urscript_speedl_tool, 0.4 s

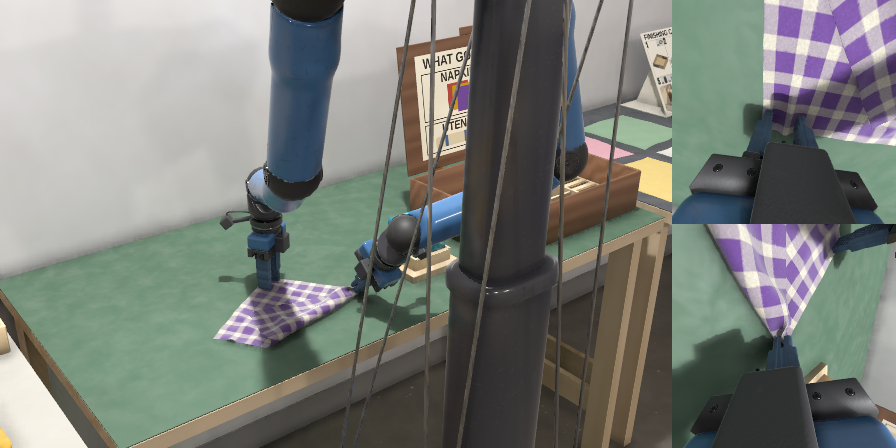R 42 851 1523, -37 77 52, -45 -64 62, 2. L -155 865 1576, 0 100 0, -36 0 -93, 32. Base. Camera 1678, 0 42 91, 100 1 0

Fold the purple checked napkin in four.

speedl(in_tool([0.000, 0.000, 0.000, 0.00, 0.00, 0.00]), a=5) # right
rq_move(247) # right
speedl(in_tool([0.000, 0.011, 0.000, -0.01, 0.01, 0.00]), a=5) # left
rq_move(191) # left
set_base([0.000, 0.000, 0.000])
